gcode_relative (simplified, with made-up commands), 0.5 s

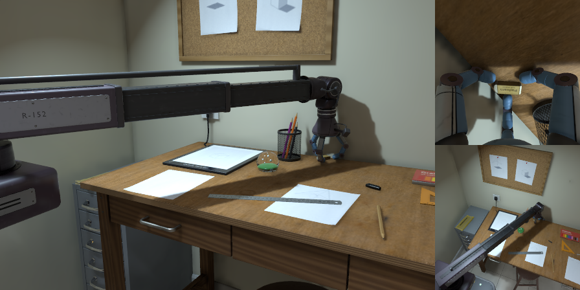R 944 -450 751, 8 0 -100, -49 87 -4, 45, tips 0 -30 132, 26 15 132, -26 15 133. Camera -337 -832 1112, 82 52 -23, 53 -85 -2

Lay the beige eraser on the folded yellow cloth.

G91 G1 X0.0 Y0.0 Z0.0 A0.0 B0.0 C0.0 S32.7
M100 (thumb) 0.0 7.0 -0.1
M100 (index) -6.0 -2.7 -0.2
M100 (middle) 6.3 -3.3 0.2
